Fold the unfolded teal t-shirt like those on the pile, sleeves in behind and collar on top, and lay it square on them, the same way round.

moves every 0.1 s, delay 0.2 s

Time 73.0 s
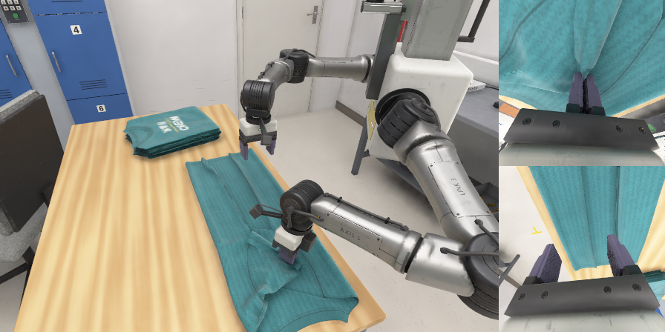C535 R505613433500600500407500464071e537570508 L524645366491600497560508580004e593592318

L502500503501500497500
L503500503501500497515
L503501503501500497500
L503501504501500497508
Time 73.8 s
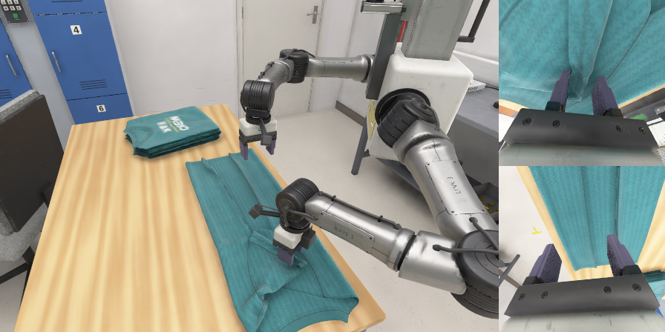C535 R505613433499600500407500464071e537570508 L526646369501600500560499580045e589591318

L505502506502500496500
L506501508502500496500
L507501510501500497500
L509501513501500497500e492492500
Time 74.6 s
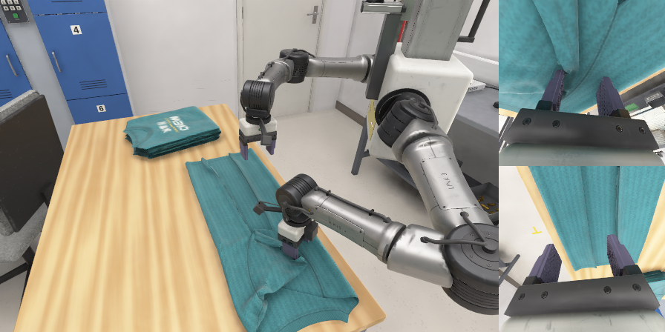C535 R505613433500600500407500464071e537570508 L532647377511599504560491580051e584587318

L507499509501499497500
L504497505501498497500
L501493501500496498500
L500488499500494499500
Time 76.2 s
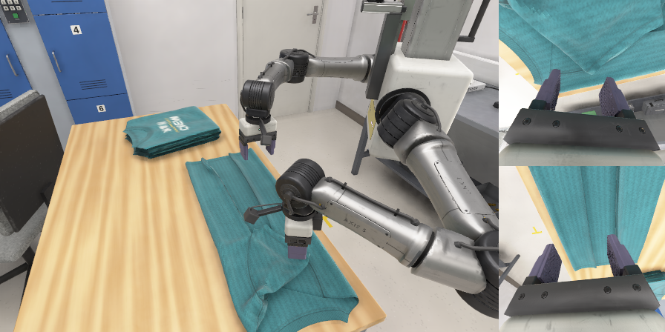C535 R505613433499600500407500464071e536570508 L526627359506600502509497600061e594591318

L489498480499486501500
L489498481499486501500
L489498482499487502500
L489499484499488502504e499502500
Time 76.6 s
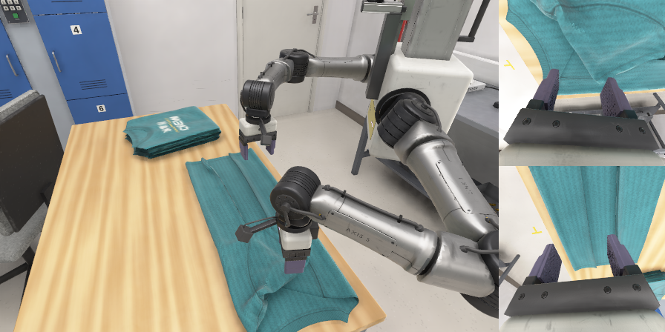C535 R505613433499600500407500464071e536570508 L521626350503600502488499599065e594591318

L490500485499489501500e498502500
L490500486499490501500e497501500
L491499487499491501500
L492499489499491501500
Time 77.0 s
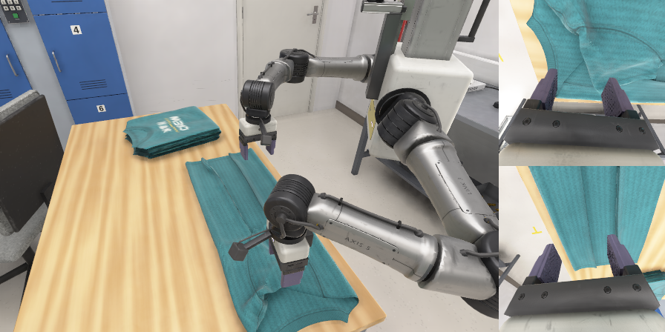C535 R505613433499600500407500464071e537570508 L517626344501600501473500596069e593591318

L495500493
hold
hold
hold
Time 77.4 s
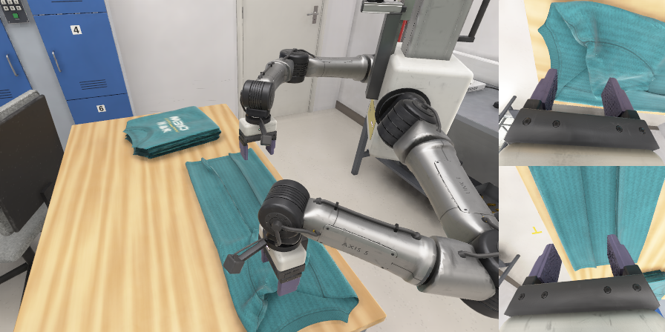C535 R505613433499600500407500464071e537570508 L515626341500600500465500594069e592590318

L496500504500500500496
L491501507500500500490
L488502510
L488502510500500500486
L488503510
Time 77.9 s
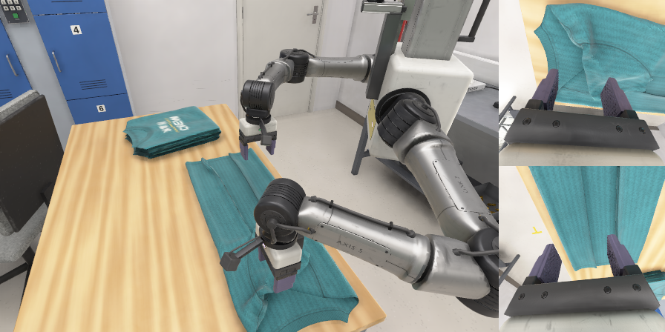C535 R505613433499600500407500464071e537570508 L512626343500600500465500594059e589589318

L488504510500500500493
L488505510
L488505510500500500492
L489507509
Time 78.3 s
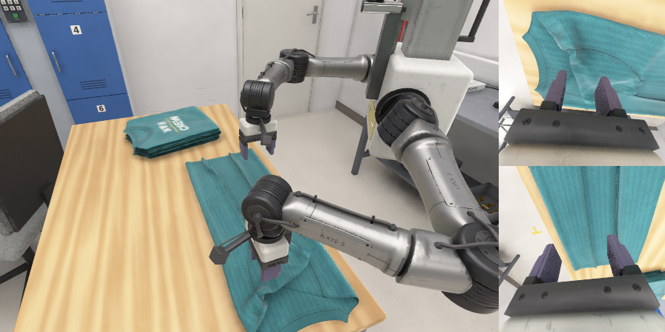C535 R505613433499600500407500464071e537570508 L507628347500600500465500594045e583586319

L489508509500500500492
L490509508
L490509508500500501491
L492510506
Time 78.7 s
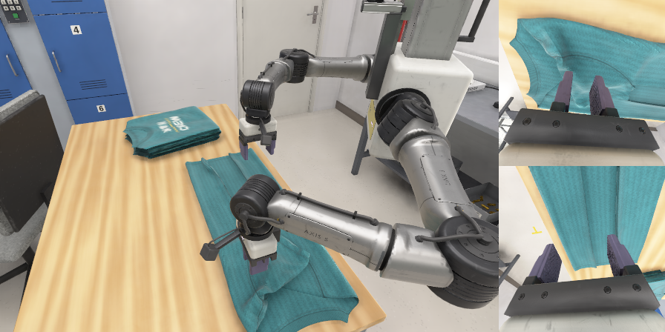C535 R505613433499600500407500464071e537570508 L502631351501600500465500594029e577584319

L493511505500500500496
L493514504
L494517503500500500496
L495520503
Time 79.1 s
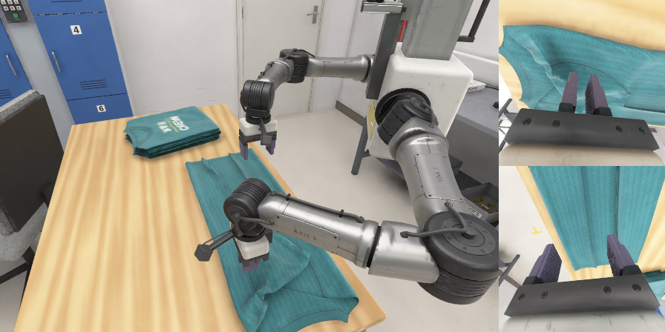C535 R505613433499600500407500464071e537570508 L499636353501600500465500594016e573583320

L496521502
L497519501
L499516499
L502512496
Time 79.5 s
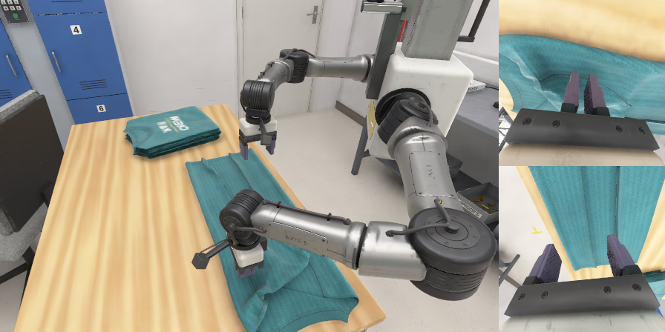C535 R505613433499600500407500464071e537570508 L497644354500600500465500594012e570582321

L504510492500500500503
L504506489
L505503487e511506498
L506500485500500500495
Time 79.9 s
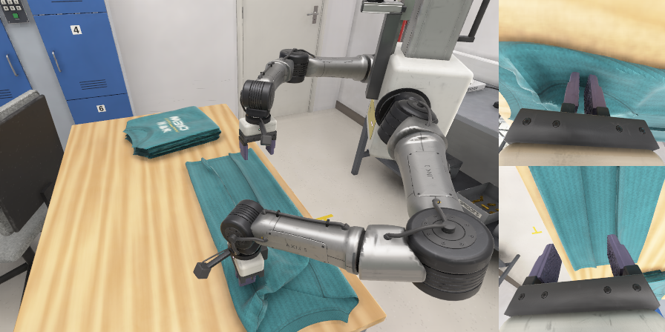C535 R505613433500600500407500464071e537570508 L498648351500600500465500594015e571582321

L506500484
L507501483
L508501482
L508500481
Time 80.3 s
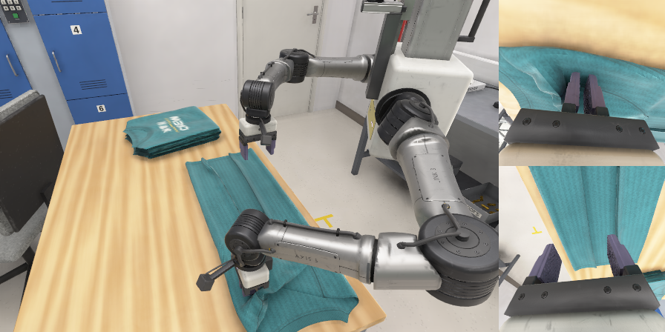C535 R505613433500600500407500464071e536570508 L501649345500600500465500594010e576584320

L508500481
L508500482
L508500482
L508501481
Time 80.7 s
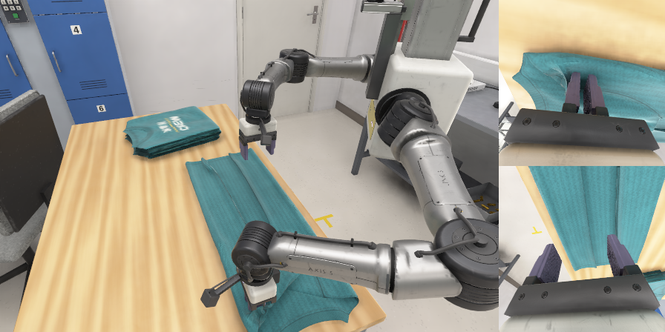C535 R505613433500600500407500464071e536570508 L504649337500600500465500594010e582586319

L508501481e513507499
L508501483
L507500485500500500503
L506499488
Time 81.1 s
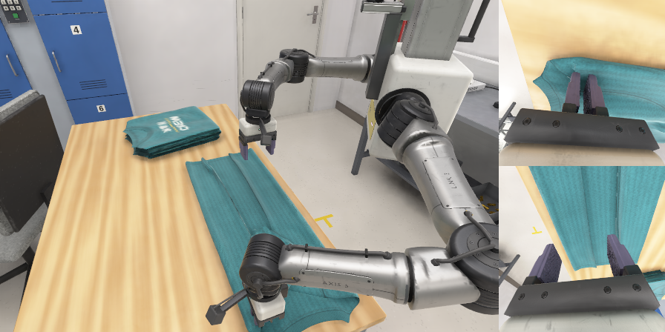C535 R505613433500600500407500464071e537570508 L507649330500600500465500594010e587588318

L505497491500500500506
L504493494
L504489495500500500506
L503487497
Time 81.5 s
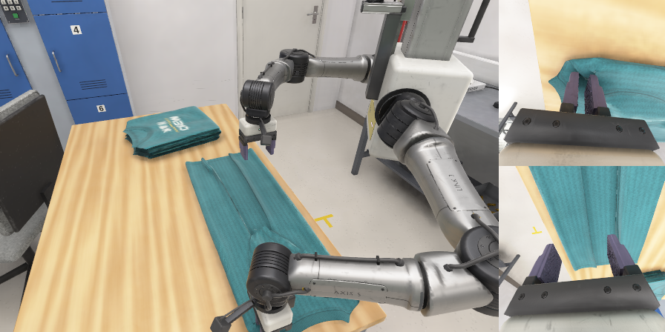C535 R505613433500600500407500464071e537570508 L510648326500600500465500594016e590588318

L503485498500500500511
L503485501
L503485503500500500514
L503485507
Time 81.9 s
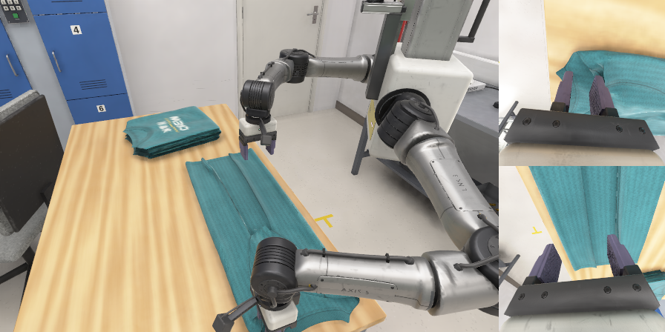C535 R505613433500600500407500464071e537570508 L511642325500600500465500594031e592588318

L504484510500500500513
L504484513e504502500
L504483515500500500511e503502500
L503483516e501501500
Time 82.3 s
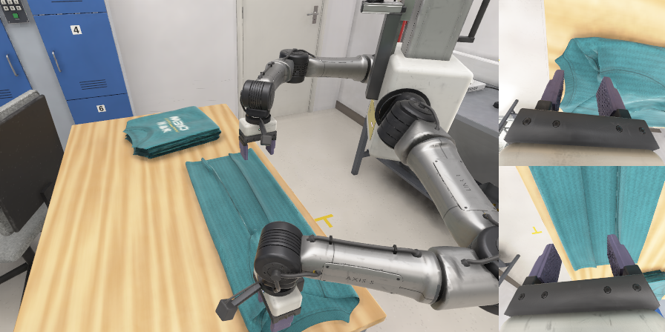C535 R505613433500600500407500464071e537570508 L513635329500600500465500594053e594588318

L503484516500500500509e500500500
L503484516e499500500
L503485516e498499500
L502491510e499500500
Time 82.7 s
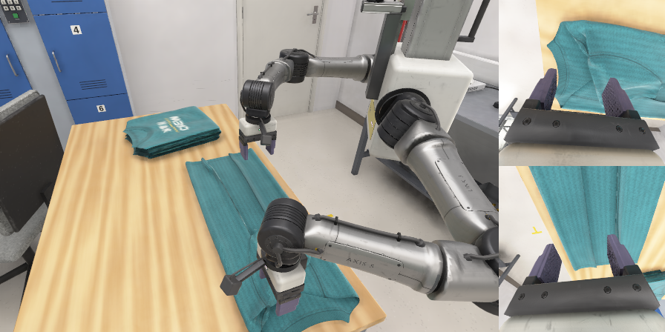C535 R505613433500600500407500464071e537570508 L514628335500600500465500594070e594589318

L501497504e499500500
Le500500500
hold
R499500501500501500497 L499500501
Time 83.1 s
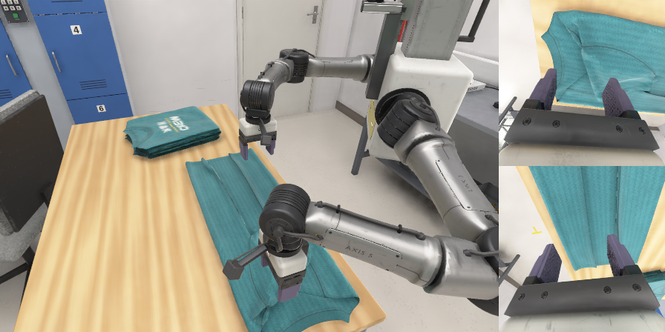C535 R505613433500600500407500464071e537570508 L515626338500600500465500594070e593589318

R495501505499504500500 L495499505
R491502509499507500500 L491497509500500500497
R487503512499509501500 L488496513
R486504513499510501500 L486495515
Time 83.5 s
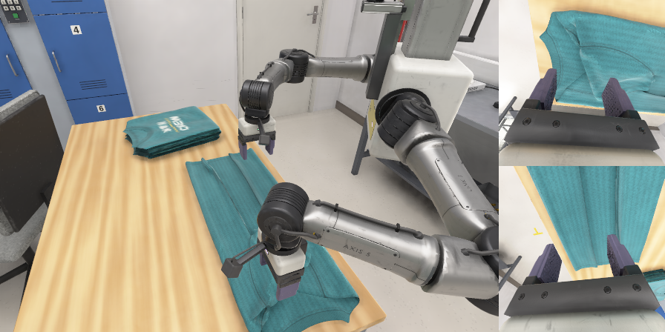C535 R503614435500600499405499469068e536571510 L513625340500600500465500594070e591588318

R486504513499511501500 L486495516
R485504514499512502496 L485495517500500500497
R483505515498513502500 L484495519
R482506516498513502500 L483495520
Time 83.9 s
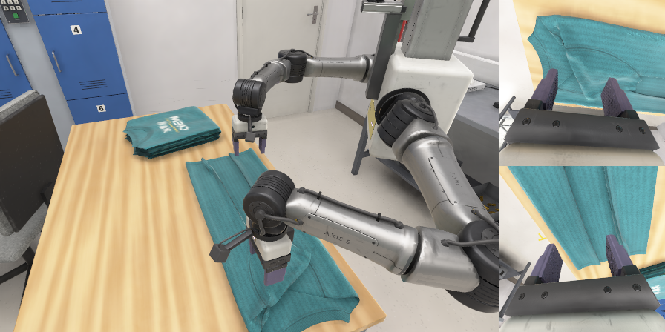C535 R497615440497600498401497484064e536572514 L507623346500600500465500594064e583585318

R482506517498514502500 L483496521
R482506516499515502497e500500510 L483496522500500500496
R481507516498515502500 L483496523
R480507516498516502500 L482496524500500500497
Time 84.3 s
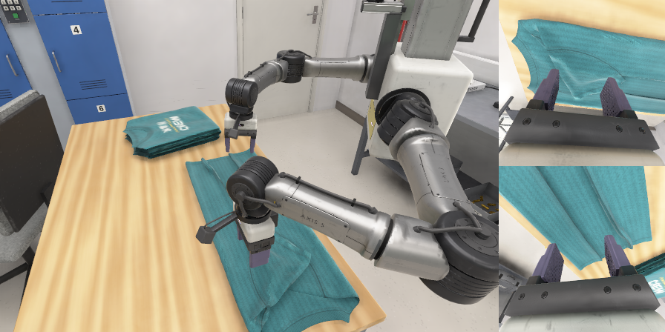C535 R490618447494600496400494505061e535573518 L500621355500600500465500594060e573581320

R480508516498516502500 L482497525
R480508515498517502495 L482497527
R480509515498517502500 L483497527
R480509514498517502500 L483498527500500500497
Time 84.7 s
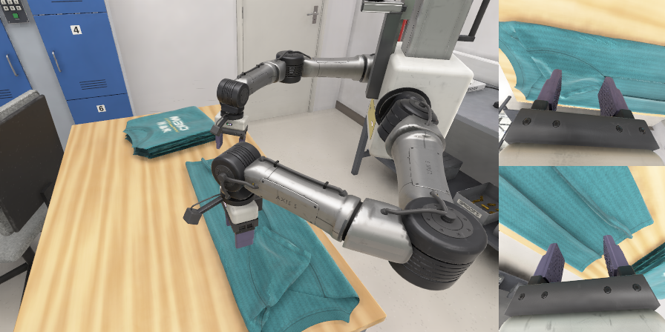C535 R481621454491599495404492528056e535575521 L492620365500600500465500594057e562577323

R481509513498517502500 L484499528
R481509512497517502497 L484500529
R481510511496516503500 L485500528
R482510511495516503500 L486501528500500500497e475490516
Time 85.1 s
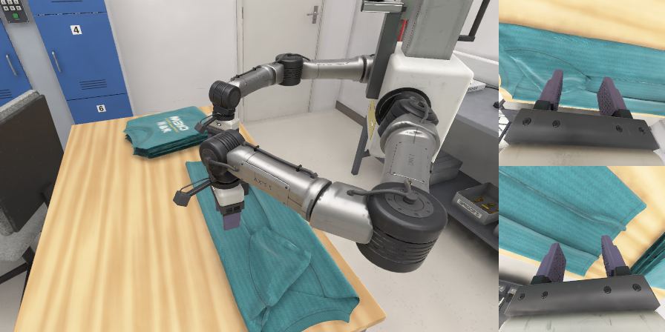C535 R473625459487599495414491551053e535578521 L485619377500600500465500594054e551574328

R482510510495516503500e501504503 L486501528
R483510509495515503497 L485500527
R483509508495514504500 L486501527
R485510508495514503500 L488502526501500500497
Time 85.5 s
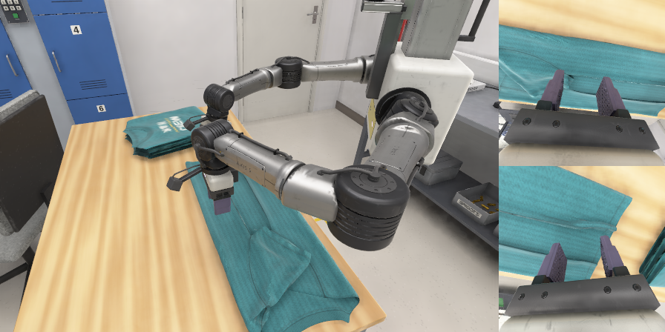C535 R466629463481598491428492569050e535580522 L479620389500600499465501594051e541570335

R486509507495514503500 L489502525
R486509506495513503500 L489501524
R487509505496512503500 L489501523
R487509505496512502497 L490502522
